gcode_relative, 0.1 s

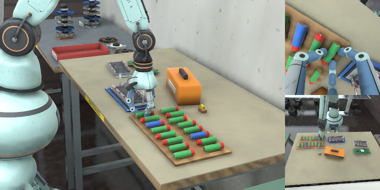R 344 -167 25, 0 -7 -100, 0 100 -7, 30, tips 0 -23 146, 20 11 147, -20 11 147. Base. Camera -205 -1324 629, 39 83 -39, 91 -42 2

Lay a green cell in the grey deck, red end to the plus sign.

G91 G1 X0.0 Y0.0 Z0.0 A0.0 B0.0 C0.0 S21.6
M100 (thumb) 0.0 3.3 0.1
M100 (index) -1.9 -0.4 0.0
M100 (middle) 2.7 -1.6 0.2
